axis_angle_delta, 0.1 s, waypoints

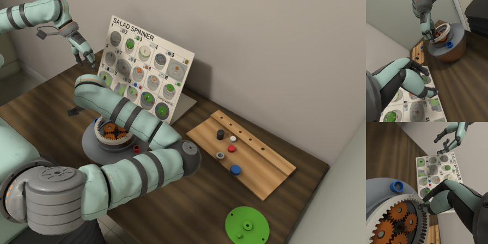R 400 3 186, 19 -18 -96, 71 70 1, 0, tips 13 29 105, 14 46 106, 6 38 52. L 465 207 226, 0 0 -100, -17 99 0, 24, tips 13 -14 104, 13 -64 105, 6 -36 62. Base. Camera -8 -572 878, 54 40 -74, 62 -78 3

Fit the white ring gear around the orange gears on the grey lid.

right position: -0.1 -0.2 -0.2; rotation: 0.01 -0.95 -0.31 0.6; gripper: 0.0; thumb: 0.1 1.2 -0.4; index: 0.1 -1.0 -0.4; middle: 0.0 0.0 0.0
left position: 0.0 0.0 0.0; rotation: 0.88 -0.32 -0.35 0.3; gripper: 2.4; thumb: 0.0 0.1 0.0; index: 0.0 -0.1 0.0; middle: 0.0 0.0 0.0
base: 0.0 0.0 0.0
